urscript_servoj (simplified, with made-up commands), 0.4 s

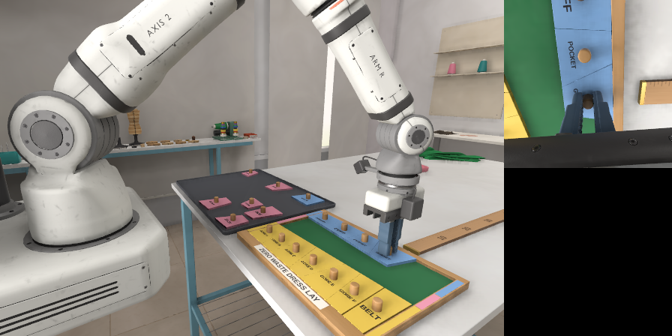R joints 28 44 101 0 35 68, 546 -255 30, 0 0 -100, 100 -9 0, 12. Torso joints 488. Base. Camera 54 -505 318, 54 80 -25, 83 -56 0
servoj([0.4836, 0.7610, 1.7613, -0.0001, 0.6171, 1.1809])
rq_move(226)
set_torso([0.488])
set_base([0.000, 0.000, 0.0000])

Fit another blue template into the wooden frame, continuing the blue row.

servoj([0.4841, 0.7626, 1.7616, 0.0004, 0.6152, 1.1800])
rq_move(185)
